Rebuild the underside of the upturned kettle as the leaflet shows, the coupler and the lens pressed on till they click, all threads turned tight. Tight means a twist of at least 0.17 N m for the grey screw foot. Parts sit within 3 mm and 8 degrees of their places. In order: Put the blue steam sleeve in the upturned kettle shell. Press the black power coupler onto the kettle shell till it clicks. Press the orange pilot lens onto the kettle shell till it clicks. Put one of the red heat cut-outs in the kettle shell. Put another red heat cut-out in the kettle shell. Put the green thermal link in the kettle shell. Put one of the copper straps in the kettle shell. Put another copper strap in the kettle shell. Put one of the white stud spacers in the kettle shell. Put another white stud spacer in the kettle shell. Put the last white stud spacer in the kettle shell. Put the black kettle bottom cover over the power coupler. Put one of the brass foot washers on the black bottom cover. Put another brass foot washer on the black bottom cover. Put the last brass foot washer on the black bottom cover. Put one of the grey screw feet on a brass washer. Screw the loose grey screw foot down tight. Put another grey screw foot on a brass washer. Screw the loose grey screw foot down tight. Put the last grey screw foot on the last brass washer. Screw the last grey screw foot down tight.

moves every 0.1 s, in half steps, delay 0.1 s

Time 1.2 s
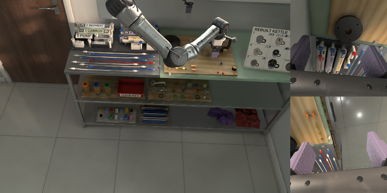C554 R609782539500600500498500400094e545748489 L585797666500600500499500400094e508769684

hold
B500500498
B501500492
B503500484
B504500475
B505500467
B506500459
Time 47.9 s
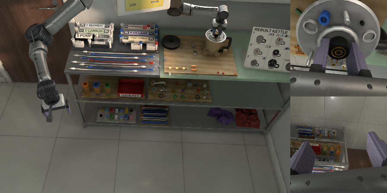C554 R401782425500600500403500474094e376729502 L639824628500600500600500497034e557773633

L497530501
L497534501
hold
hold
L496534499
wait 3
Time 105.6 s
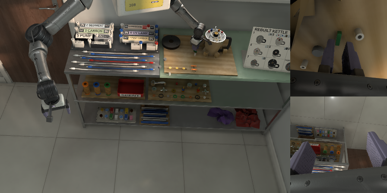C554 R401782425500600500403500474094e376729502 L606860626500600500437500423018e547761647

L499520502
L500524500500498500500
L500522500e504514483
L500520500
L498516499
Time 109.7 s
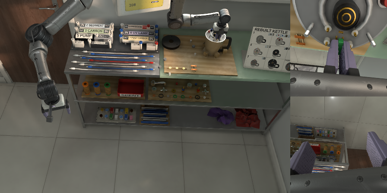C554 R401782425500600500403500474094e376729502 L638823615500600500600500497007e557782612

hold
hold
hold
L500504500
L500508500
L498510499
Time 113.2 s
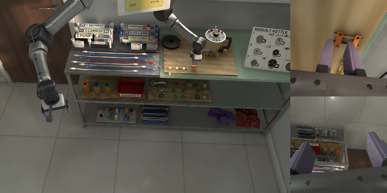C554 R401782425500600500403500474094e376729502 L600858586500600500499500400022e538775623

hold
hold
L502514501
L502528504500498500500
L502532504
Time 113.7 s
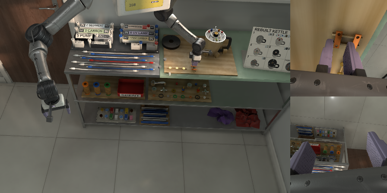C554 R401782425500600500403500474094e376729502 L600860586500600500496500400022e538775623

L502524501
L500514500
L500506500
hold
hold
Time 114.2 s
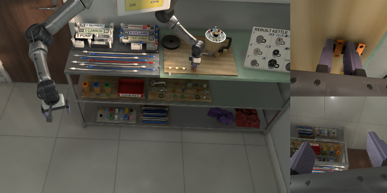C554 R401782425500600500403500474094e376729502 L600865586500600500497500400022e540777622

L500500500500500500487
hold
hold
hold
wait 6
L500480500
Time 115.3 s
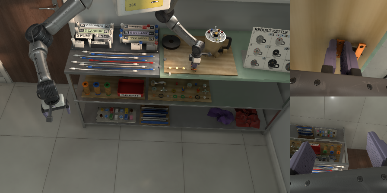C554 R401782425500600500403500474094e376729502 L600866586500600500497500400012e540777622

L502456501500498500500
L507436507500492500500
L513426513500482500500
L525416524500466500500
L535412535500450500500
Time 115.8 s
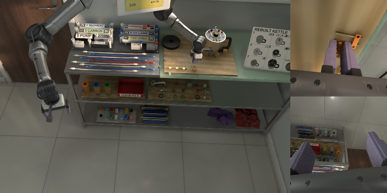C554 R401782425500600500403500474094e376729502 L601854588500600500503500400012e537774625

L545412544500438500500
L551412550500430500500
L553412554500428500500
L553412554500426500500
L555412555500424500500
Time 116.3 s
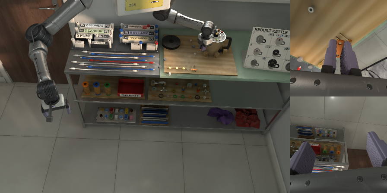C554 R401782425500600500403500474094e376729502 L612831599500600500554500416012e535774624

L558416554500422500500
L560432558500418500500
L559456560500418500500e559520479
L550498552502430501500e550516478
L539534540502446501500e535512475
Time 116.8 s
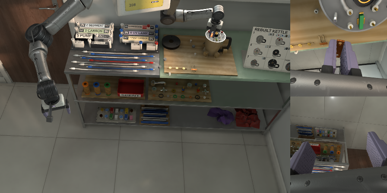C554 R401782425500600500403500474094e376729502 L627812613500600499596500471012e547779619

L522550521501470498500e516508479
L509546508501488498500
L501528503
hold
hold
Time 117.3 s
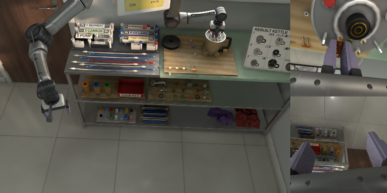C554 R401782425500600500403500474094e376729502 L633821619500600500600500497012e551781614

hold
L501502498
L501506498
L501506498
L500504500
L500504500
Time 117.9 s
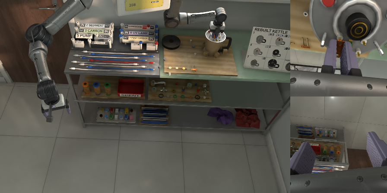C554 R401782425500600500403500474094e376729502 L633822618500600500600500496012e551781614

L500508500
L498510499
L498510499
L500508500
hold
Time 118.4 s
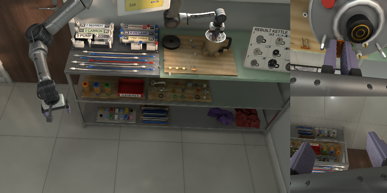C554 R401782425500600500403500474094e376729502 L633824618500600500600500496012e551781614

L500502500500500500503
hold
hold
hold
hold
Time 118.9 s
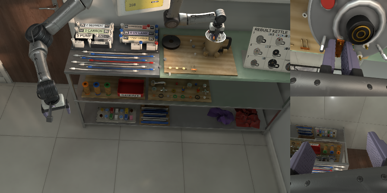C554 R401782425500600500403500474094e376729502 L633825618500600500600500496015e551781614

hold
L500480500
L499458497500504500500
L492440490500512500500
L482438476500526500500
L463464454500550500500
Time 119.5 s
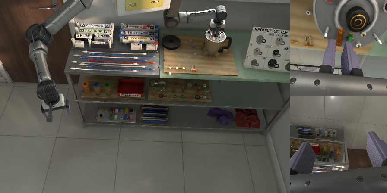C554 R401782425500600500403500474094e376729502 L631814616500600500599500487015e550780616

L447500435500570500507
L440540427499576502500
L445564431499574502500
L451576437500570500500
L452580438500566500500
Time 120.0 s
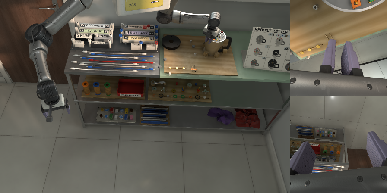C554 R401782425500600500403500474094e376729502 L619821601500600500576500435017e540777620

L451584440500562500500
L453584441499562502500e492492512
L453582441499564502500
L456580443498562499500
L457578446498558499500
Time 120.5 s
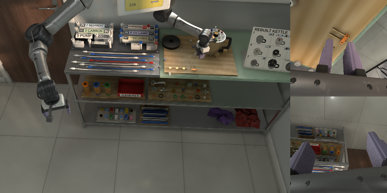C554 R401782425500600500403500474094e376729502 L606843585500600500529500404022e536775622

L461572453500552500500
L476560468500534500500
L489544483500516500500
L496524495
hold
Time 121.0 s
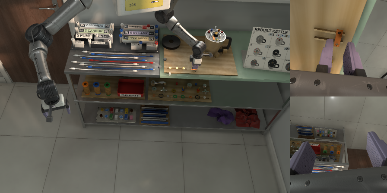C554 R401782425500600500403500474094e376729502 L599859577500600500497500400022e539777620

hold
hold
L502514501
L502528504
L502532501
L502526501
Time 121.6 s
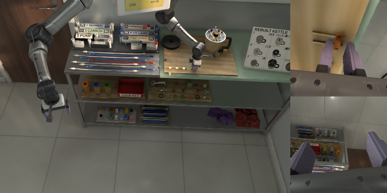C554 R401782425500600500403500474094e376729502 L599862577500600500497500400022e541778619

L500516500
hold
hold
L500500500500500500487
hold
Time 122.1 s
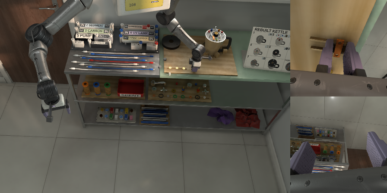C554 R401782425500600500403500474094e376729502 L600865577500600500497500400022e542778618

hold
hold
hold
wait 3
L500480500
L503456502500496500500
